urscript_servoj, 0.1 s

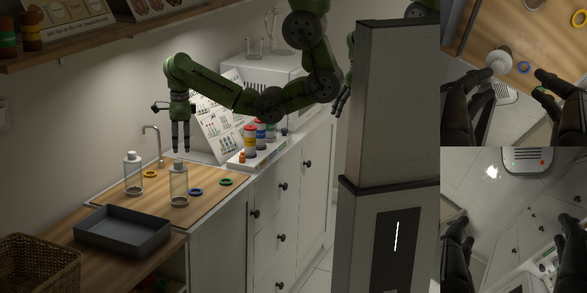R joints -13 -46 82 82 106 164 29, 366 -130 1031, 0 0 -100, 0 100 0, 126, tips 18 -74 147, 18 74 147, -18 74 147, -18 -74 147. L joints 57 -22 72 65 117 152 -134, 289 516 1008, 0 -1 -100, 97 -22 1, 59, tips 18 38 146, 18 -38 147, -18 -37 146, -18 37 147. Torso joints 818. Base. Camera -1525 891 1749, 89 -25 -38, -27 -96 -1
servoj([-0.2302, -0.8005, 1.4240, 1.4354, 1.8516, 2.8562, 0.5104]) # right
rq_move(0) # right
set_thumb([0.018, -0.074, 0.147]) # right
set_index([0.018, 0.074, 0.147]) # right
set_middle([-0.018, 0.074, 0.147]) # right
set_ring([-0.018, -0.074, 0.147]) # right
servoj([0.9960, -0.3871, 1.2492, 1.1337, 2.0367, 2.6599, -2.3325]) # left
rq_move(135) # left
set_thumb([0.018, 0.038, 0.146]) # left
set_index([0.018, -0.038, 0.147]) # left
set_middle([-0.018, -0.037, 0.146]) # left
set_ring([-0.018, 0.037, 0.147]) # left
set_torso([0.818])
set_base([0.000, 0.000, 0.0000])

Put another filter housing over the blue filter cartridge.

servoj([1.0689, -0.3828, 1.2340, 1.1451, 2.0344, 2.6480, -2.3044]) # left
rq_move(134) # left
set_thumb([0.018, 0.037, 0.146]) # left
set_index([0.018, -0.037, 0.147]) # left
